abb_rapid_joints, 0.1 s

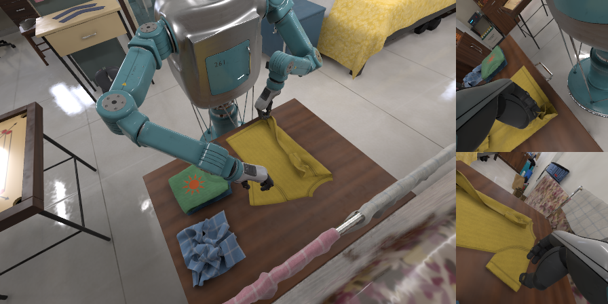R joints 96 45 -99 82 107 -42 -32, 599 -187 802, 0 1 -100, 50 87 0, 32, tips 15 24 124, 21 70 126, 4 70 126. L joints 45 23 -53 128 50 -102 -11, 342 57 779, 0 28 -96, -7 96 28, 0, tips 13 -49 120, 22 -51 124, 5 -55 124. Torso joints 203. Base. Camera 859 -356 1430, -55 21 -81, 51 85 -12
T_ROB_R: MoveAbsJ [96.2,44.5,-99.4,82.5,106.6,-41.9,-32.2], vmax, fine, tool0;
T_ROB_R: g_MoveTo 31.6;
T_ROB_R: Set_thumb [14.6,23.6,124.3];
T_ROB_R: Set_index [20.8,70.4,125.7];
T_ROB_R: Set_middle [4.2,70.0,125.7];
T_ROB_L: MoveAbsJ [44.6,22.6,-53.2,128.4,49.9,-101.5,-10.7], vmax, fine, tool0;
T_ROB_L: g_MoveTo 0.0;
T_ROB_L: Set_thumb [12.7,-48.7,120.2];
T_ROB_L: Set_index [21.8,-51.0,123.6];
T_ROB_L: Set_middle [4.8,-55.1,124.5];
Set_torso [203.5];
Set_base [0.0,0.0,0.0];

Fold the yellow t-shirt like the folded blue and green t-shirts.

T_ROB_R: MoveAbsJ [96.1,44.6,-99.4,82.5,106.6,-41.8,-32.3], vmax, fine, tool0;
T_ROB_R: g_MoveTo 32.0;
T_ROB_R: Set_thumb [14.7,23.2,124.3];
T_ROB_R: Set_index [20.8,70.6,125.7];
T_ROB_R: Set_middle [4.2,69.4,125.2];
T_ROB_L: MoveAbsJ [48.9,18.7,-58.8,125.7,48.5,-104.8,-6.3], vmax, fine, tool0;
T_ROB_L: Set_thumb [18.7,-70.7,107.1];
T_ROB_L: Set_index [19.3,-33.8,114.5];
T_ROB_L: Set_middle [4.9,-43.2,119.5];
Set_base [0.1,0.0,0.0];
